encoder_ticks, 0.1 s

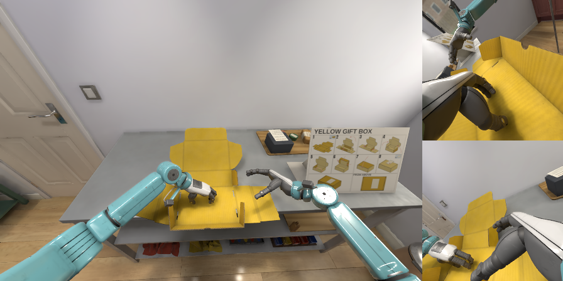R joints 2 36 -6 100 95 -46 19, 441 -187 117, -3 95 -31, 99 -1 -14, 96, tips 15 -12 123, 22 105 124, 4 106 125. L joints 39 17 -50 85 62 -69 -45, 431 19 17, 1 0 -100, -6 100 0, 56, tips 16 -11 124, 21 -82 125, 4 -82 125. Torso joints 385. Base. Camera 127 -4 603, 77 -4 -63, -5 -100 0
2071,2452,1976,3191,3127,1520,2266,96,15,-12,123,22,105,124,4,106,125,2493,2244,1478,3010,2754,1268,1531,56,16,-11,124,21,-82,125,4,-82,125,385,0,0,2048

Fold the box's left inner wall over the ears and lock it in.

2134,2403,1943,3133,3116,1536,2293,96,15,-12,123,21,106,124,4,106,125,2487,2243,1474,2988,2754,1278,1514,55,15,-13,124,21,-82,125,4,-82,125,385,0,0,2048
